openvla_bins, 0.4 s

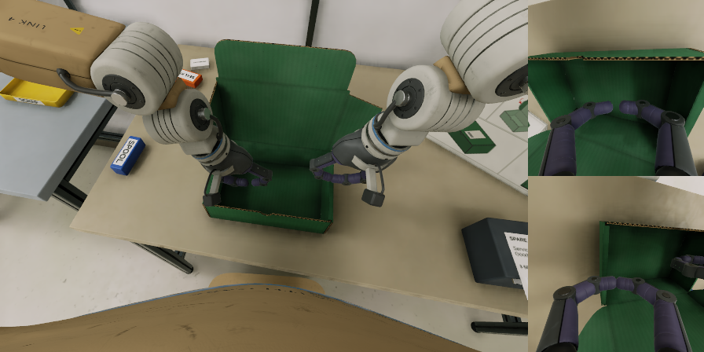R 125 7 474, -23 37 90, -96 -21 -16, 0, tips 0 -6 130, 0 6 130. L -26 17 522, 36 40 84, -92 3 38, 7, tips 0 12 130, 0 -12 131. Base. Head 4 60. Camera 1326, 0 -50 -87

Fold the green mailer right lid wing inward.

128 128 128 128 128 128 0 128 128 128 128 129 128 136 147 162 129 129 129 12 128 128 128 128 128 128 128 128 128 128 128
